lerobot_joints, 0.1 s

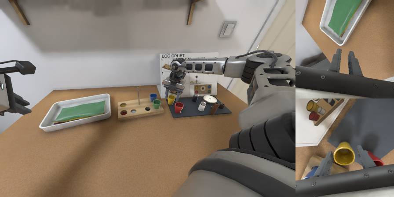R joints 107 74 -118 89 -85 78 -100, 426 -462 53, 0 0 -100, -92 -39 0, 58. L joints 119 37 -107 104 -95 73 -21, 522 135 221, 50 0 -87, -87 0 -50, 18. Torso joints 345. Base. Head -35 38. Camera 110 -50 432, 64 -46 -61, -58 -81 0
{"right_j1.pos": 106.9, "right_j2.pos": 74.4, "right_j3.pos": -118.1, "right_j4.pos": 88.5, "right_j5.pos": -85.1, "right_j6.pos": 78.2, "right_j7.pos": -100.4, "right_grip.pos": 53, "left_j1.pos": 119.0, "left_j2.pos": 36.5, "left_j3.pos": -106.8, "left_j4.pos": 104.1, "left_j5.pos": -95.2, "left_j6.pos": 73.3, "left_j7.pos": -21.4, "left_grip.pos": 16, "t1.pos": 345.3, "forward.pos": 0.0, "left.pos": 0.0, "turn_left.pos": 0.0, "pan.pos": -35.4, "tilt.pos": 37.7}

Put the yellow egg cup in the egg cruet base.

{"right_j1.pos": 106.9, "right_j2.pos": 74.4, "right_j3.pos": -118.1, "right_j4.pos": 88.5, "right_j5.pos": -85.1, "right_j6.pos": 78.2, "right_j7.pos": -100.4, "right_grip.pos": 50, "left_j1.pos": 119.0, "left_j2.pos": 36.5, "left_j3.pos": -106.8, "left_j4.pos": 104.1, "left_j5.pos": -95.1, "left_j6.pos": 73.3, "left_j7.pos": -21.4, "left_grip.pos": 16, "t1.pos": 345.3, "forward.pos": 0.1, "left.pos": 0.0, "turn_left.pos": 0.0, "pan.pos": -35.4, "tilt.pos": 37.7}
